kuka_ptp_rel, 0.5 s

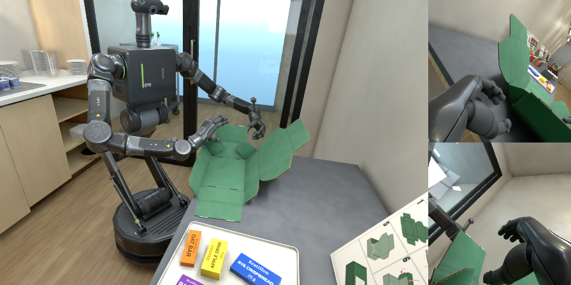R joints 47 30 -71 85 -1 41 49, 443 75 141, 16 92 -36, -5 37 93, 75, tips 15 3 126, 21 94 126, 4 94 125, -13 95 122, -28 96 107. L joints 15 51 -18 84 125 -46 -4, 488 268 79, -1 -94 -35, -100 1 0, 34, tips 15 -22 125, 24 -71 126, 6 -71 125, -10 -41 66, -22 -39 59. Torso joints 298. Base. Camera 1058 -705 557, -58 69 -43, 75 66 5

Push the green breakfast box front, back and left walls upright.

R: PTP_REL {A1 -7.06, A2 4.71, A3 7.49, A4 12.07, A5 2.62, A6 -22.58, A7 -5.18}
R: GRIP(75.9)
R: SET_thumb({thumb_x 0.3, thumb_y 0.4, thumb_z -0.5})
R: SET_index({index_x 0.0, index_y -1.4, index_z -0.2})
R: SET_middle({middle_x 0.0, middle_y -2.3, middle_z 0.0})
R: SET_ring({ring_x 0.1, ring_y -1.7, ring_z 0.0})
R: SET_little({little_x 0.0, little_y -1.2, little_z 0.4})
L: PTP_REL {A1 -1.44, A2 3.82, A3 1.30, A4 7.90, A5 -3.46, A6 2.28, A7 -8.34}
L: GRIP(22.2)
L: SET_thumb({thumb_x 0.2, thumb_y -5.6, thumb_z -1.1})
L: SET_index({index_x -0.5, index_y 3.3, index_z -0.6})
L: SET_middle({middle_x 0.0, middle_y 3.2, middle_z -1.0})
